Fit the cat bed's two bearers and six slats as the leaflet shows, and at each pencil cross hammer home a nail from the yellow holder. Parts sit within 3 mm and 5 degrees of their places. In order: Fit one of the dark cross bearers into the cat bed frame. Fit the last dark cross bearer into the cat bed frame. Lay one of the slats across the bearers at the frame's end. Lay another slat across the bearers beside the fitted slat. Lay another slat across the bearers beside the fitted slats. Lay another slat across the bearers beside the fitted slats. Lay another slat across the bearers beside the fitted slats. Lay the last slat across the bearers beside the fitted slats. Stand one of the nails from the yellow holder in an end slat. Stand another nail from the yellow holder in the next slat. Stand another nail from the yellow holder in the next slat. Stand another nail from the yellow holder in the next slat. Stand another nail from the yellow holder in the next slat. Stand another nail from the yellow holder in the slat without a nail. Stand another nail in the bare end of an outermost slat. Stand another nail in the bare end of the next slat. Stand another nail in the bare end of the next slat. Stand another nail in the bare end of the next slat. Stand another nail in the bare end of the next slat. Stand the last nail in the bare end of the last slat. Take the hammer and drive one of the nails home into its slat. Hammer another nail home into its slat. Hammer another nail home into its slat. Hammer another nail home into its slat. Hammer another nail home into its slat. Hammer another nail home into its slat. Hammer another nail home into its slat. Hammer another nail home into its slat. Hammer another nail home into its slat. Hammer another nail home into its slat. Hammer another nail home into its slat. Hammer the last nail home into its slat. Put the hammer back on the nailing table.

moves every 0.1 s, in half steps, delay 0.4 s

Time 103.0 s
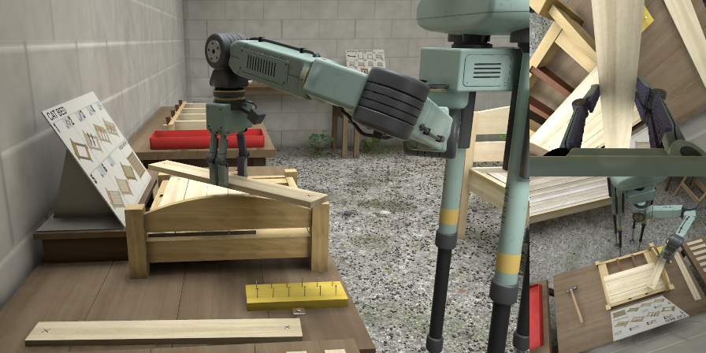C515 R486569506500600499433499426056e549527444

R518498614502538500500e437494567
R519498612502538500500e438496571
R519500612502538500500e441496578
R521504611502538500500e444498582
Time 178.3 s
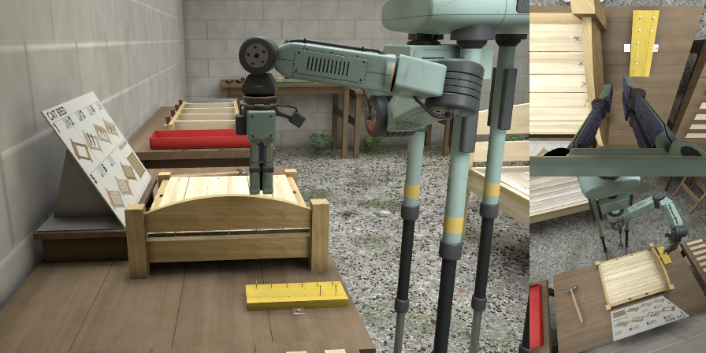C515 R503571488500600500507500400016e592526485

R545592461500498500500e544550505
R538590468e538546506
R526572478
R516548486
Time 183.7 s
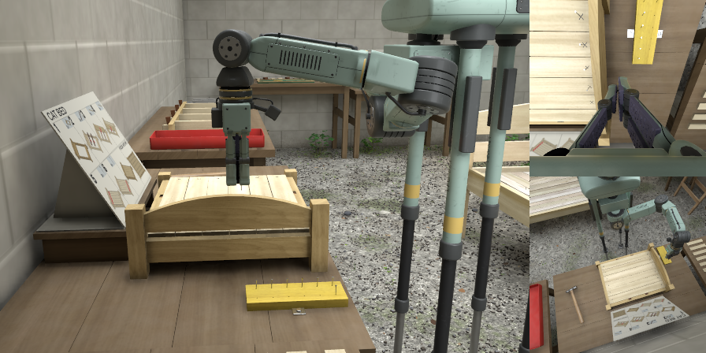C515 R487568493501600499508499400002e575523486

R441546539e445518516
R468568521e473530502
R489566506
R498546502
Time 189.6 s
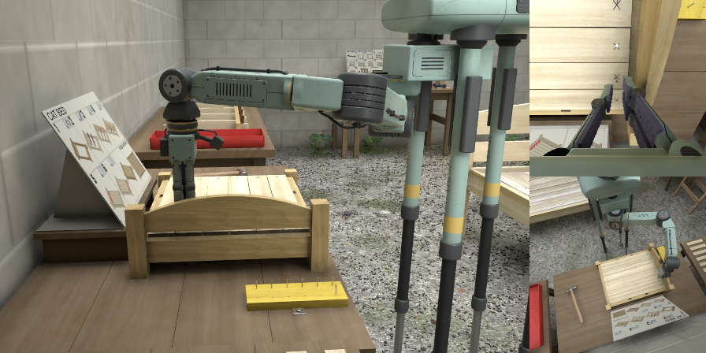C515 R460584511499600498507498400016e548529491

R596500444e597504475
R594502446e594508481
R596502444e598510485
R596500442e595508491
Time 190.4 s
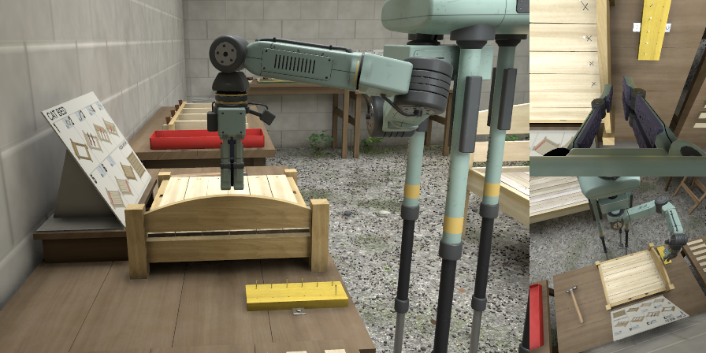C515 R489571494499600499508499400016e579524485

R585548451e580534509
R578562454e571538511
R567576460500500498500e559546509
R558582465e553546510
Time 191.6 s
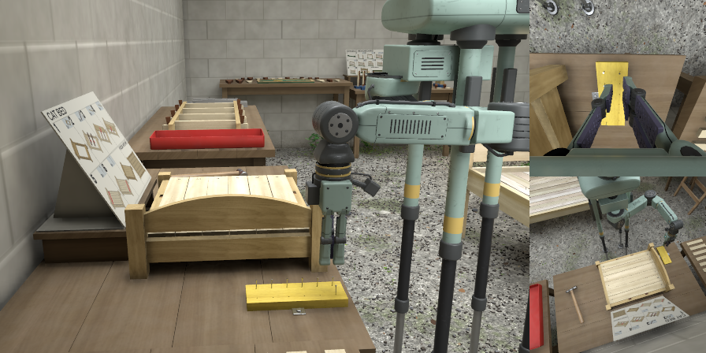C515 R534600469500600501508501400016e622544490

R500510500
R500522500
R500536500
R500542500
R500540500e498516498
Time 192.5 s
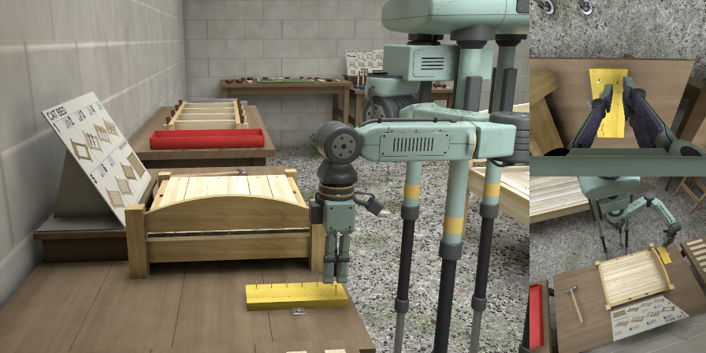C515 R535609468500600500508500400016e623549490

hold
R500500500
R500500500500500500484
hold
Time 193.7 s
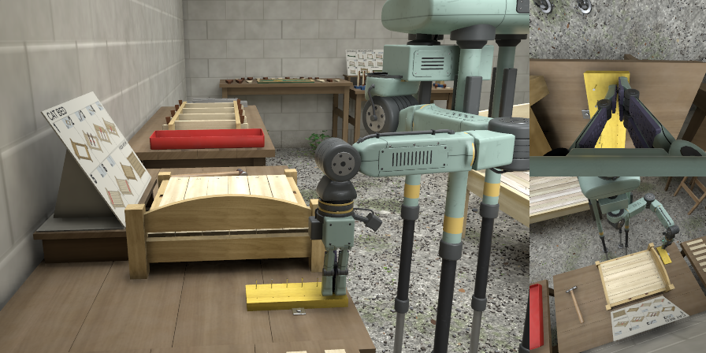C515 R535615468500600500508500400002e623552490

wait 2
R500488500
R498472500
R493456503
R485448508
R472432512e473462490
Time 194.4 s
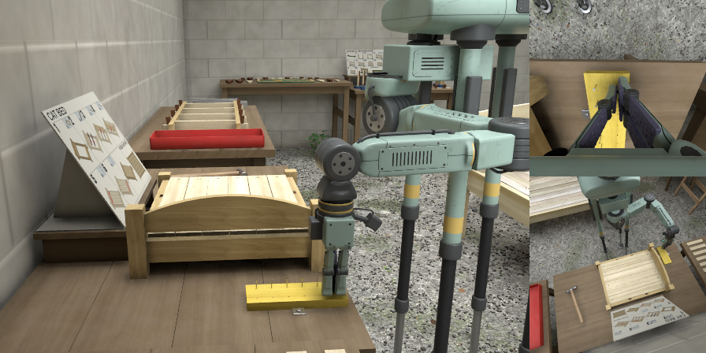C515 R535615468500600500508500400002e623552490

R463416516e463450488
R456406521e459444489
R454404523
R452400523
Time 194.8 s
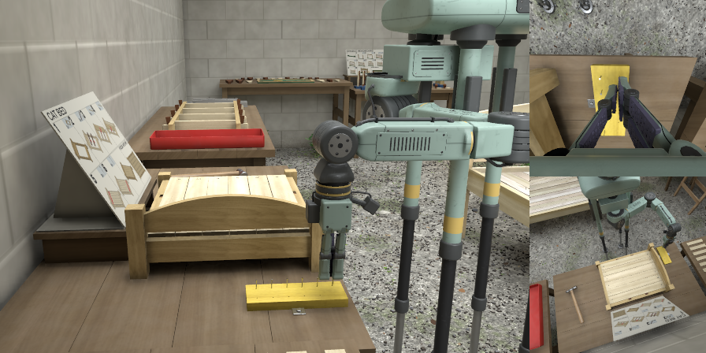C515 R533606469500600500508500400002e622549489

R450402524e446446493
R439412529e436446494
R428428535e426454494
R412454541e414468492
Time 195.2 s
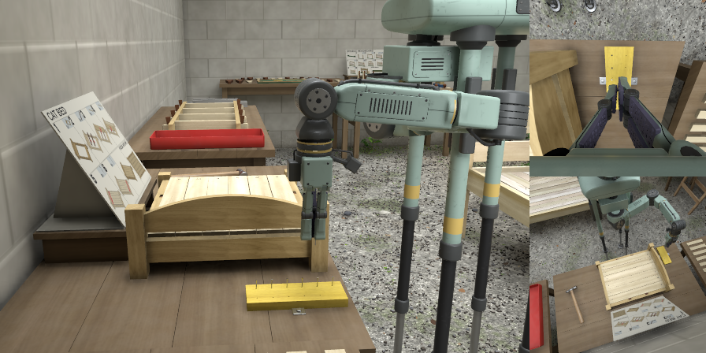C515 R524586473500600500508500400002e614538487

R406478546498500500500e406476495
R401492547e407486497
R401498547498500502500e404490503
R399500547e406492507
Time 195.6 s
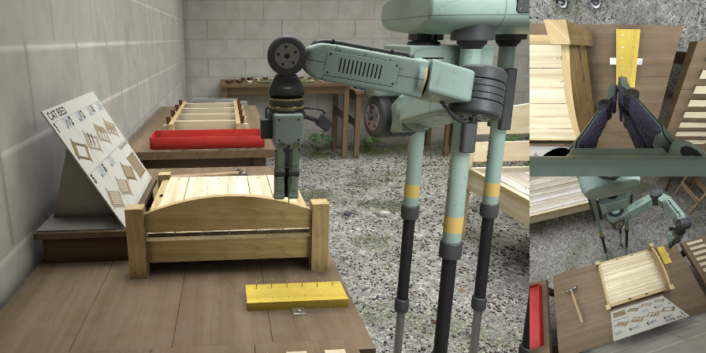C515 R511569479500600500508500400002e601528486

R399502547498500502500e403494513
R397500548e402496519
R397500548498500502500e403498525
R401500547e404496531
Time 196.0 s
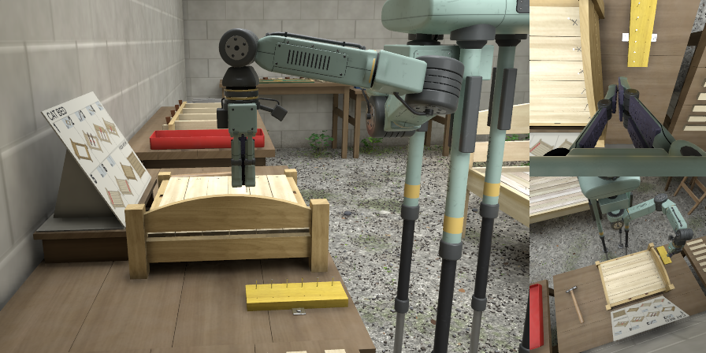C515 R490568489501600499508499400002e581524485

R399502549497500504500e403498537
R399504547e404502543
R404514545498502502500e410508546
R430542533498502502500
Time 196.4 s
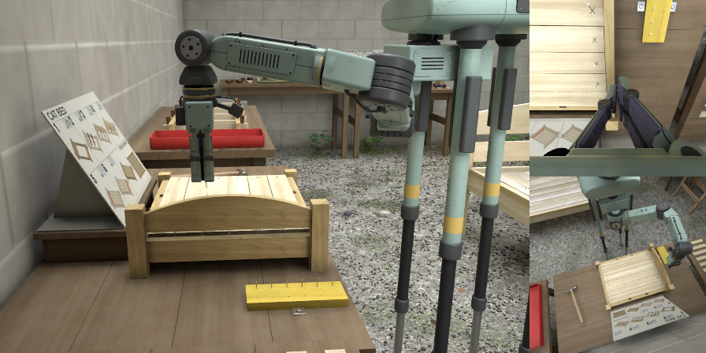C515 R469568499501600498508498400002e560523489

R456568519
R483568505
R496548501
R500524500
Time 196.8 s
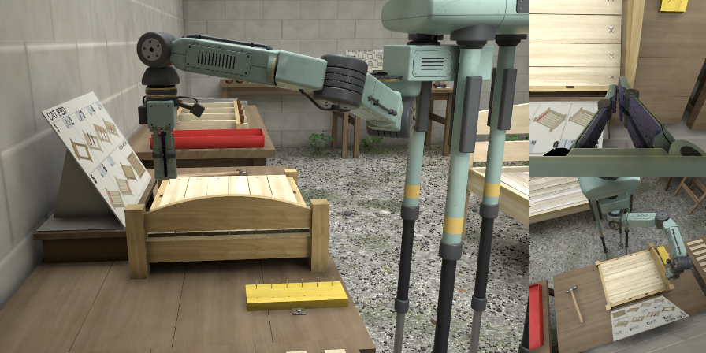C515 R449569508500600498507497400002e540523498

R500508498
hold
hold
R500516502
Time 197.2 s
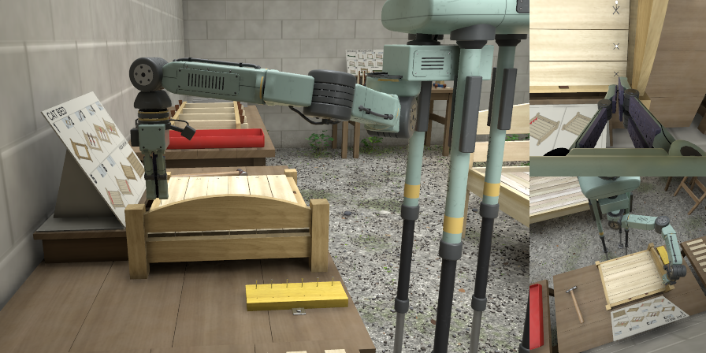C515 R446581510500600497507497400002e535530499

R499532504e498510498
R501548504e503516494
R502550502e501520494
R500544502e503520494
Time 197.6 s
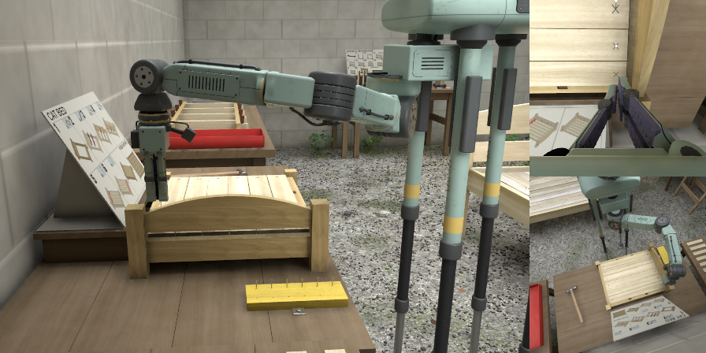C515 R446582510499600497507497400002e535530498

R498534500
R500524500
R502520500
R500514498
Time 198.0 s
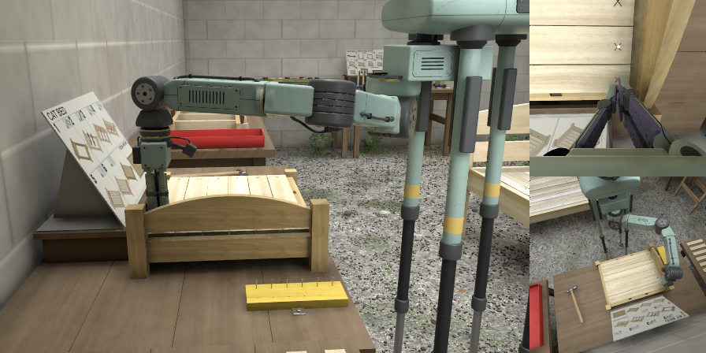C515 R446591510500600497507497400002e535533497

R501518496
R501520494
R501522494
hold
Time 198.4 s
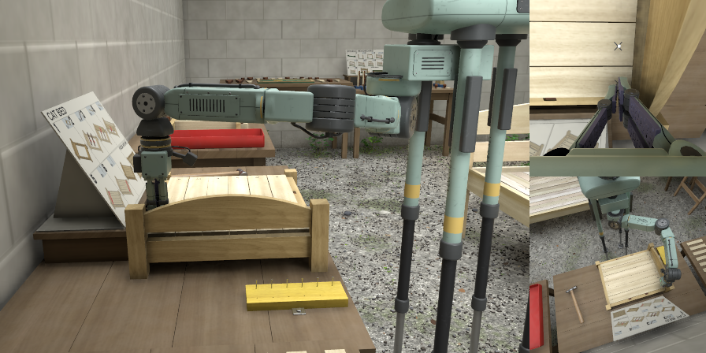C515 R446595510499600497507497400002e535536497

hold
R501524494
R503528494
R503530492
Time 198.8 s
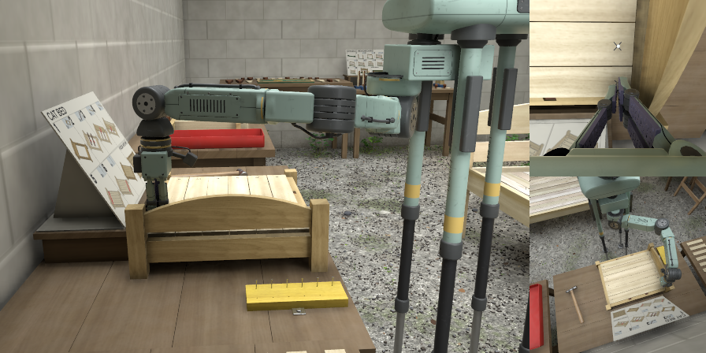C515 R446595510499600497507497400002e535536497

R503534492
hold
hold
hold
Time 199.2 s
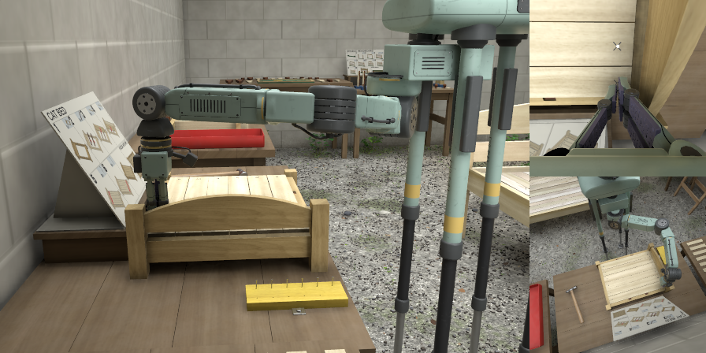C515 R446595510498600497507497400002e535536497

R501532492
R503536492
R503538492
R503540492
R503542492
R503544492
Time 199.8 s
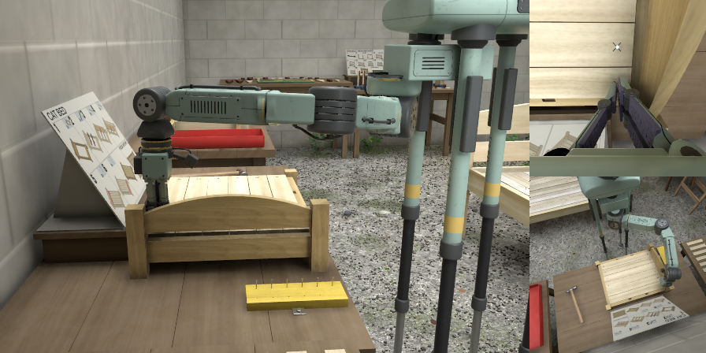C515 R446596510499600497507498400002e535537496

hold
hold
hold
R501534492
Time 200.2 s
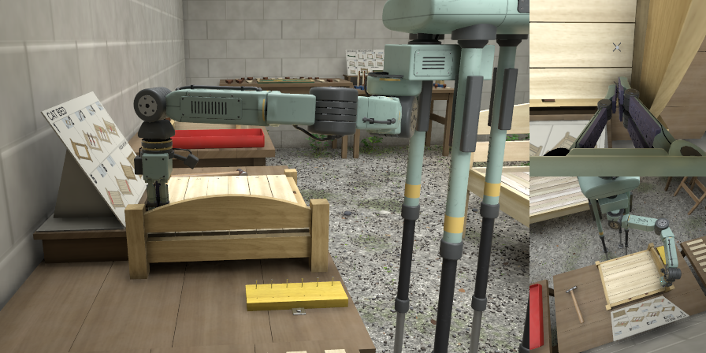C515 R446596510498600497507497400002e536537496

hold
hold
R501534492
R504534490
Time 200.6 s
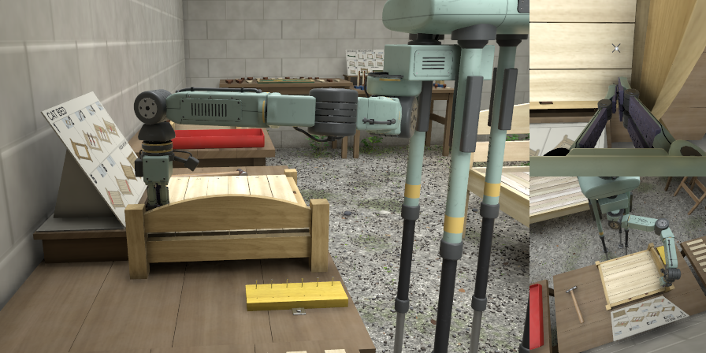C515 R446597510499600497507497400001e536538496

R504536490
R504534490
R502534490
R502534490
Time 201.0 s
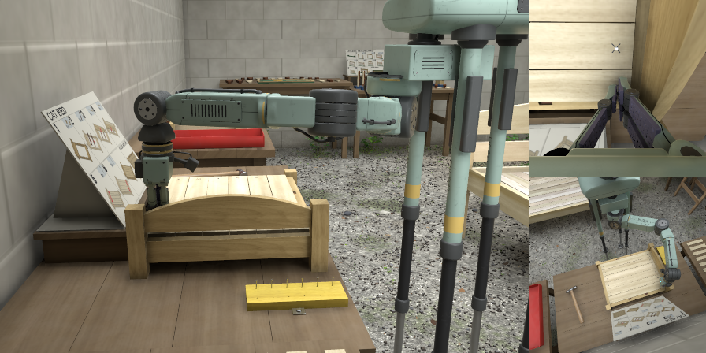C515 R446598510499600497507497400002e536538496

R502534490
hold
hold
R501528492
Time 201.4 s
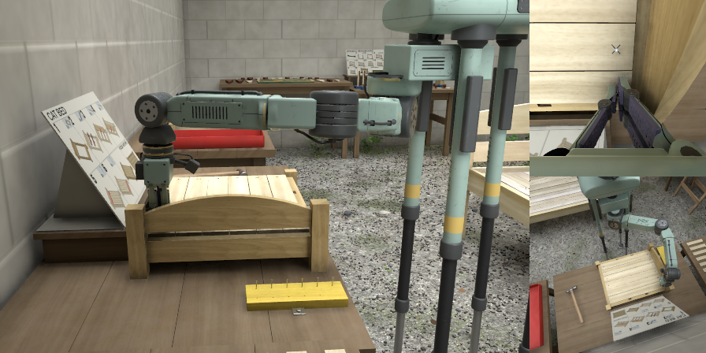C515 R447599509499600498507498400001e536539496

R501522494
R501516496
R501510496
R500504498
R500500498e502492500
R500496500e504488501
R500494500
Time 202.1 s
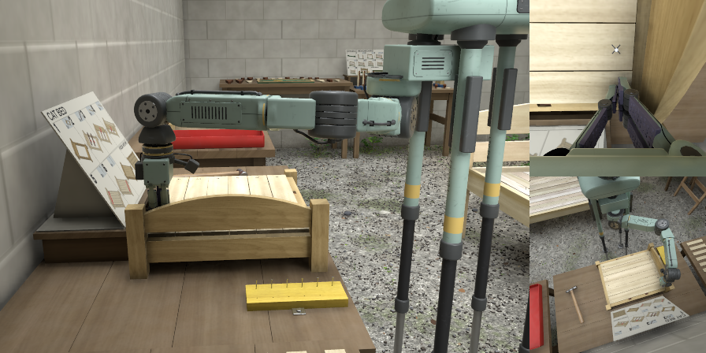C515 R447599510499600497507497400001e536539496

R502492500
R500494500
R500496500
hold
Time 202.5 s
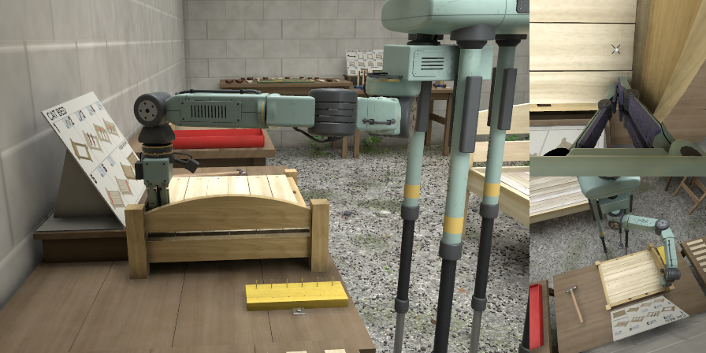C515 R447598509499600497507497400001e536537496

hold
R500502500
R500504500
R500506500
R500508500
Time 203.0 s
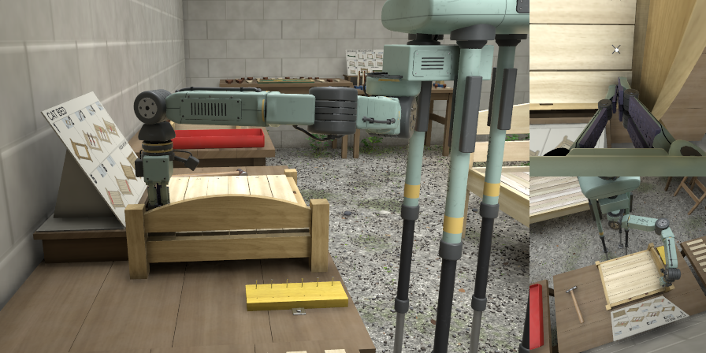C515 R447597510499600497507497400001e536537496

hold
R500504500
hold
hold
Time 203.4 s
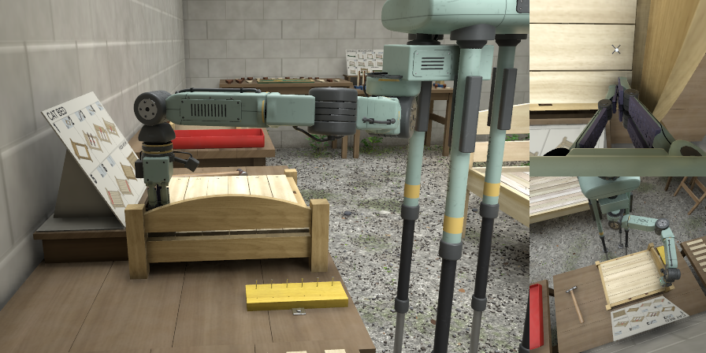C515 R447598510499600497507497400001e536537496

R500500500502500500500
R500500500504500501510
hold
hold
hold
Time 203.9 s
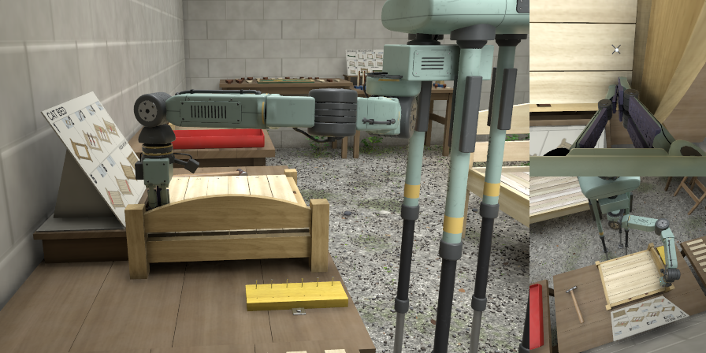C515 R447599510499600497507497400001e536538496

hold
hold
R500500500
R500492500
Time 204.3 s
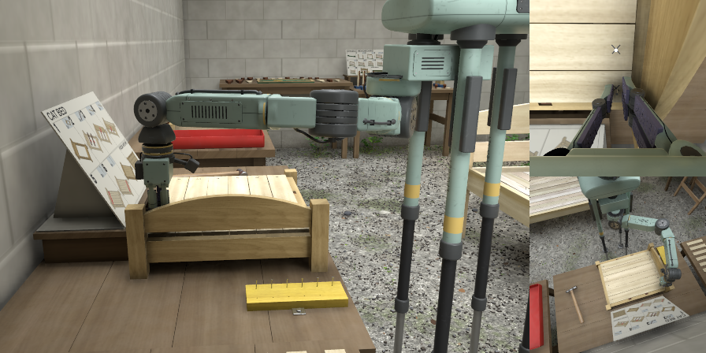C515 R447598509499600499507499400016e536538496

R500482500
R500468500
R500462500
R500464500
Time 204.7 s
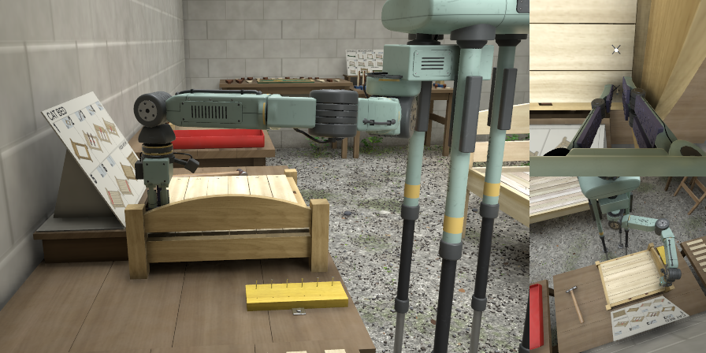C515 R447598509499600499507499400016e536538496

R500474500
R500486502
hold
R500500500
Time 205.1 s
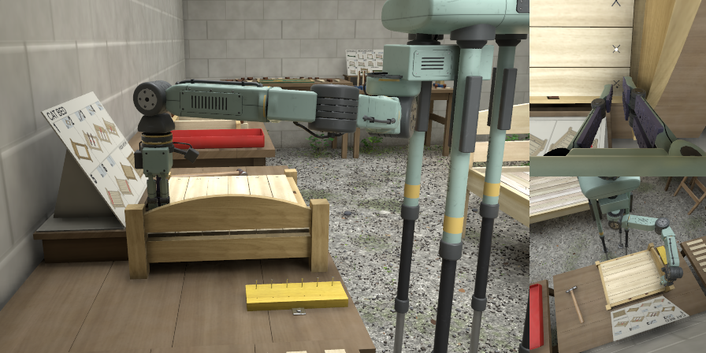C515 R447592509499600499507499400016e536536496

hold
R500498500
R500486500e497486504
R500466500e499476506
R500438498e498466510
R507420495e503462509
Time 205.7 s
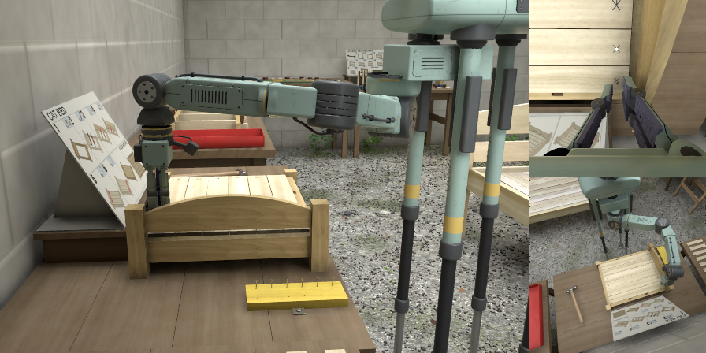C515 R447589510499600499507499400016e536534496

R530426478
R559446459
R580476442
R587492435502500498500e587494461
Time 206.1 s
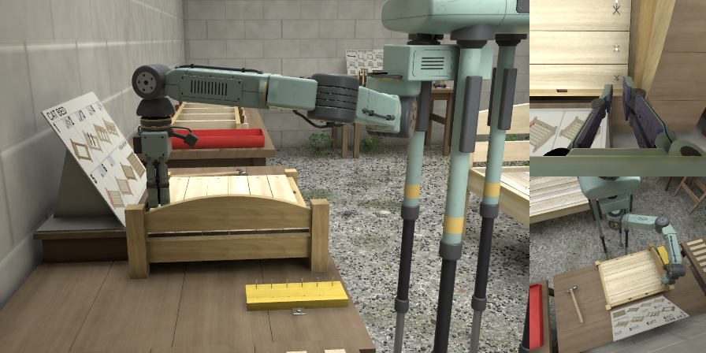C515 R447582509499600499507499400016e536530497

R592500434e591498464
R594502434e592500468
R591506436e587504473
R589514435e589510478
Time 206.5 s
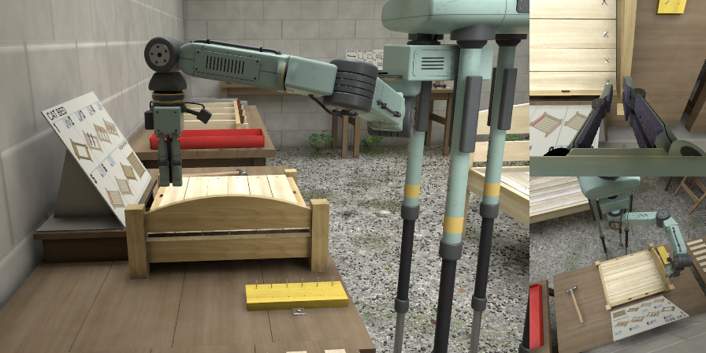C515 R457571502499600498507498400016e546525493

R582532440502500498500e582522481
R573554447e574532483
R560580457e561542485
R544594468e544546489
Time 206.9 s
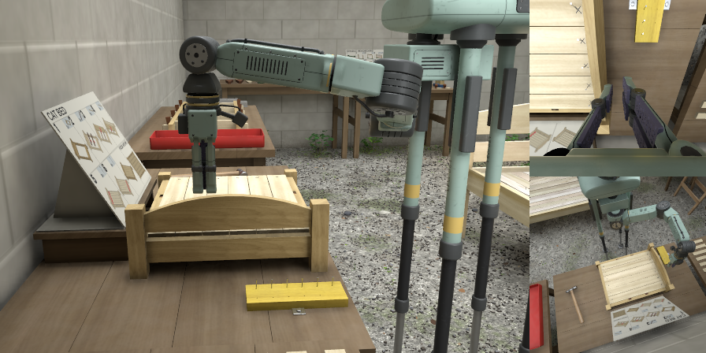C515 R476571489499600499507499400016e565525487

R530598478e530548491
R523590485e521542493
R518572489
R511548492
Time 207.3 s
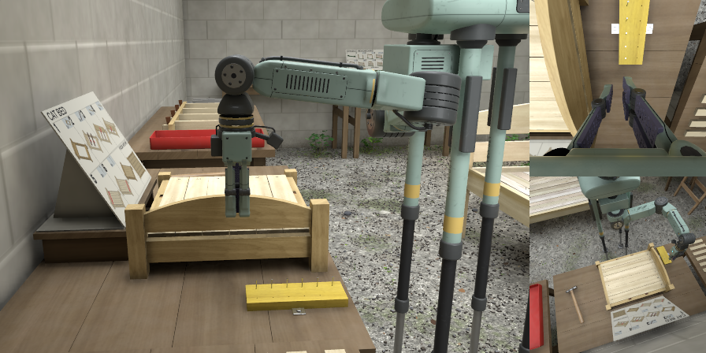C515 R491581478499600500507500400016e581531483

R505522495
hold
R500500500
hold
